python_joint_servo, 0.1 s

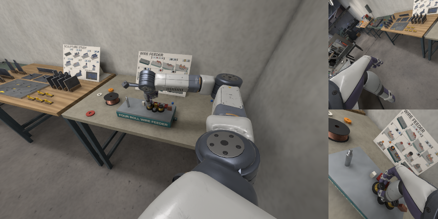R joints 73 80 -72 114 51 -90 86, 498 -476 87, 1 -1 -100, 59 -81 1, 19, tips 14 29 124, 24 62 125, 7 64 126, -11 43 56, -22 42 51. L joints 154 38 -110 51 108 -101 11, 515 367 574, 0 0 -100, -100 0 0, 96, tips 15 12 123, 21 -106 124, 4 -106 125, -13 -107 122, -28 -104 102. Torso joints 633. Base. Head -55 40. Camera 100 -69 505, 45 -63 -64, -81 -58 0
right.servo_j([1.280, 1.404, -1.257, 1.989, 0.886, -1.571, 1.504])
right.gripper.move(0.019)
right.move_thumb(0.014, 0.029, 0.124)
right.move_index(0.024, 0.062, 0.125)
right.move_middle(0.007, 0.064, 0.126)
right.move_ring(-0.011, 0.043, 0.056)
right.move_little(-0.022, 0.042, 0.051)
left.servo_j([2.680, 0.667, -1.924, 0.887, 1.885, -1.755, 0.186])
left.gripper.move(0.096)
left.move_thumb(0.015, 0.012, 0.123)
left.move_index(0.021, -0.106, 0.124)
left.move_middle(0.004, -0.106, 0.125)
left.move_ring(-0.013, -0.107, 0.122)
left.move_little(-0.028, -0.104, 0.102)
torso.move(0.633)
base.move(0.000, 0.000, 0.000)
head.move(-0.951, 0.691)

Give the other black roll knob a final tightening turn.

right.servo_j([1.281, 1.405, -1.257, 1.989, 0.887, -1.574, 1.506])
right.gripper.move(0.024)
right.move_thumb(0.014, 0.026, 0.124)
right.move_index(0.024, 0.066, 0.125)
right.move_middle(0.006, 0.068, 0.126)
right.move_ring(-0.010, 0.043, 0.056)
head.move(-0.950, 0.690)
